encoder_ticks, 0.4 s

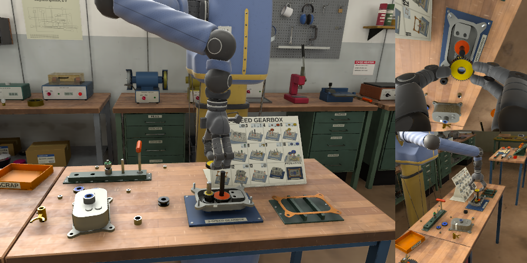R joints 92 31 -109 92 -72 1 137, 808 -159 170, -1 0 -100, 97 25 -1, 40, tips 0 -32 160, 15 31 160, -15 31 160. Torso joints 915. Base. Camera 1659 -271 552, -95 6 -31, 6 100 2
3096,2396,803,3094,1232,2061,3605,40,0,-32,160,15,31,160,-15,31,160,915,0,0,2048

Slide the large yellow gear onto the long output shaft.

3095,2391,788,3091,1252,2056,3611,25,0,-17,153,15,18,155,-15,19,155,918,0,0,2048
